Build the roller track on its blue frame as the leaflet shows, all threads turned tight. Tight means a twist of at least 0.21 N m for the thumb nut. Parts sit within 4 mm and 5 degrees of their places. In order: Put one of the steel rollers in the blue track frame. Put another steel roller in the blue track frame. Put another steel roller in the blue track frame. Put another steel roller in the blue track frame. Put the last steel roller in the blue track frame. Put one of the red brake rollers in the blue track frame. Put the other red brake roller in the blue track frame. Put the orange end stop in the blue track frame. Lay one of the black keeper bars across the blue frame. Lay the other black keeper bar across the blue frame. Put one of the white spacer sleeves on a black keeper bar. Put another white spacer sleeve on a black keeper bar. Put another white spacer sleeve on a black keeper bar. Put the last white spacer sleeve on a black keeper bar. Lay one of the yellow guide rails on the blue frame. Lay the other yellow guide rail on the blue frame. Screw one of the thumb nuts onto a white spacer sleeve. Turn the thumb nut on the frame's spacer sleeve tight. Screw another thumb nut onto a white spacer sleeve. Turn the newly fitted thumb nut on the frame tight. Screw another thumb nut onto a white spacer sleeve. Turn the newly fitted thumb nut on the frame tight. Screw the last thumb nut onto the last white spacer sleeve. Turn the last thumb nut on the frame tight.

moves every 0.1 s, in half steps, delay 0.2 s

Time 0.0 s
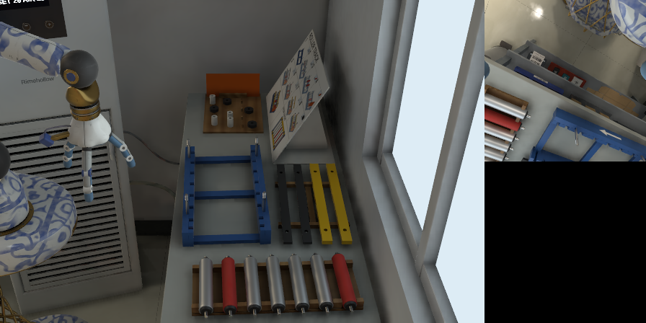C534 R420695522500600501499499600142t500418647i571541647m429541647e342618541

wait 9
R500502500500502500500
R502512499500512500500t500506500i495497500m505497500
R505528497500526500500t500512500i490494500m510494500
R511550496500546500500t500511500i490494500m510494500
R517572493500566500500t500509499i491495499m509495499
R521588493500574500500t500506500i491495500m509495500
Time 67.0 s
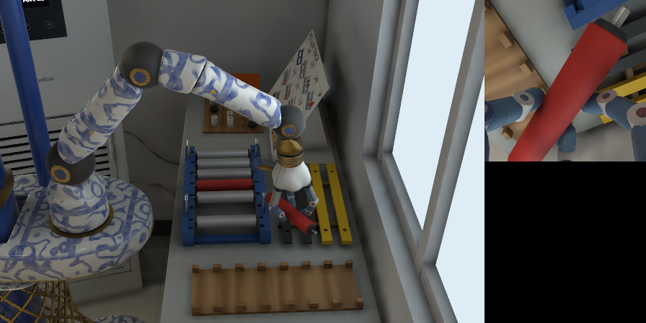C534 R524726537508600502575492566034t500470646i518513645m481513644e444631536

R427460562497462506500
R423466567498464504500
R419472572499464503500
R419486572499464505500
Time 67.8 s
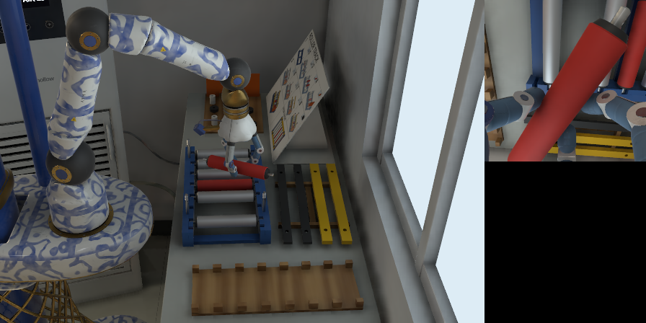C534 R494717563504600501533497595034t500470646i518513645m481513644e420620545

R488598511498460504500
R498600504499466503500
R501594502499476503500
R500576500500486500500
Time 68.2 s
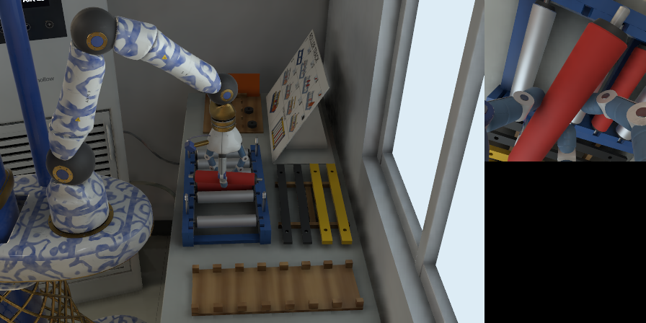C534 R489738568501600500501500600034t500470646i518513645m481513644e430623545

R498554501
R499528498i496492497m503494498
R500510500500500500500
hold
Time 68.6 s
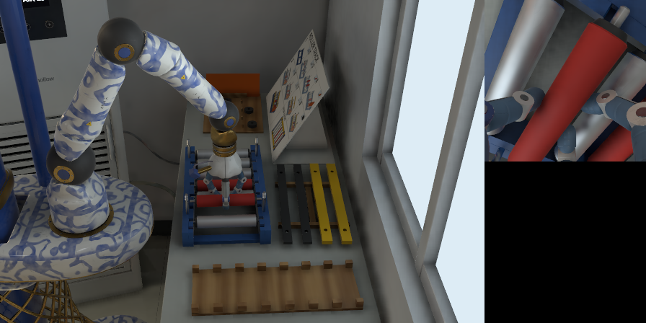C534 R489750568500600500495500600034t500470646i518513645m481513644e439627545

hold
hold
hold
R500508500
R500518500
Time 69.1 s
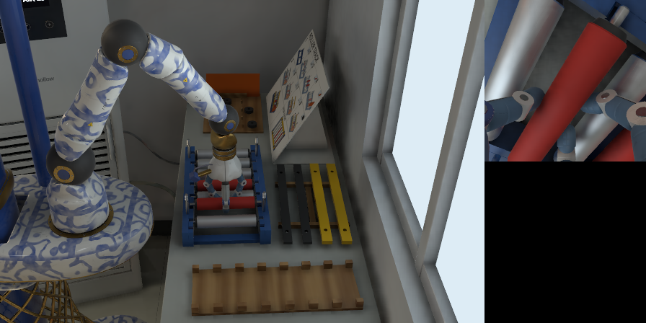C534 R489751568500600500495500600034t500470646i518512645m481513644e439628545

R501522502
R501518502
R500510500
R499504498
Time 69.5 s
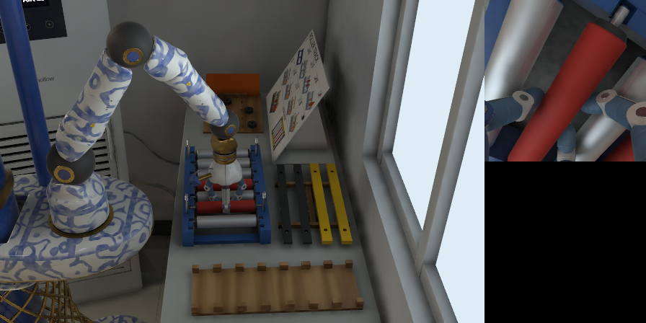C534 R489755568500600500494500600034t500470646i518512645m481513644e442629545

hold
hold
hold
hold
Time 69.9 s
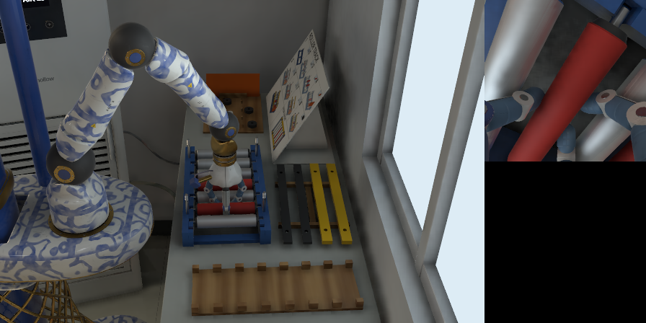C534 R489755568500600500495500600034t500470646i518512645m481512644e442629546

hold
hold
Rt500509497i496494498m502495499
Rt500504499i498497499m501498500
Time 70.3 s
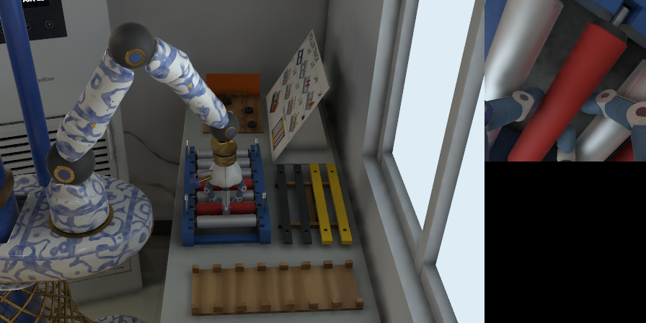C534 R489755568500600500495500600034t500470646i518512645m481512644e442629546

Rt500499500i501500500m499500500
R500500500t500499500i501500500m499500500
R500500500501500502500t500499500i502501500m498501500
Rt500498500i502501500m498501500
Rt500497500i503501500m497502500
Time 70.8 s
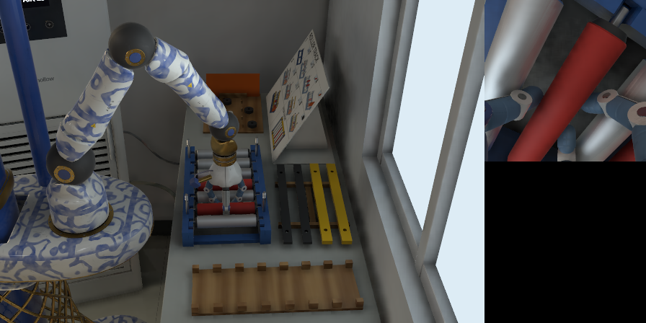C534 R489755568500600500495500600037t500468647i519514645m480513645e443630545

Ri503501500m497502500
Ri503501500m496502500
Ri503501500
Rt500498500
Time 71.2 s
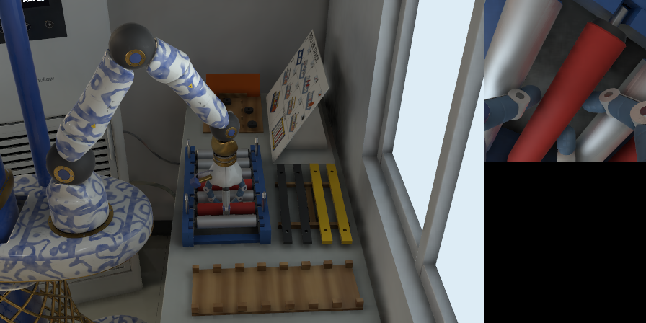C534 R489755568500600500495500600040t500466646i521514645m478514644e443630545

R500488500m497502501
R500470500i501501501
R511446515499504498500t500499500i503502501m498502501
R527426535499510498500t500502500i504502501m498501501
